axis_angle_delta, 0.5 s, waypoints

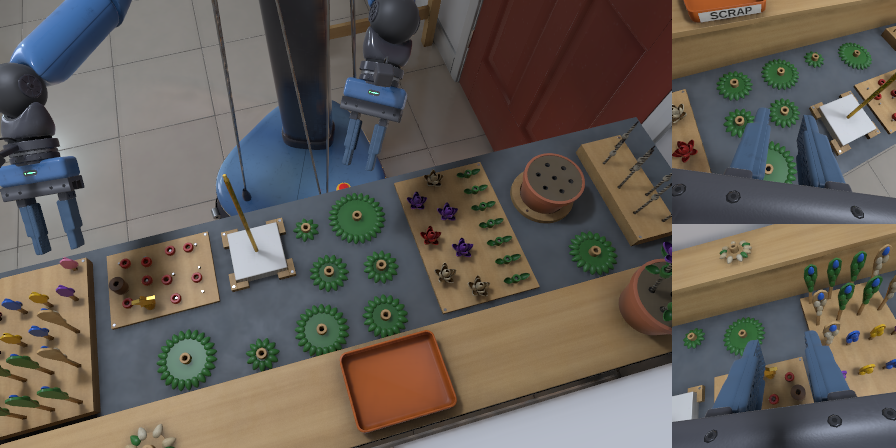R 628 -219 223, 76 24 -60, 30 -95 0, 39. L 426 213 213, 78 -15 -61, -18 -98 0, 28. Base. Camera 866 242 883, -43 -7 -90, -12 99 -2

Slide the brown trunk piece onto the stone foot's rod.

right position: 0.0 0.0 -12.2
left position: 0.0 0.0 -12.3
base: 0.0 0.0 0.0
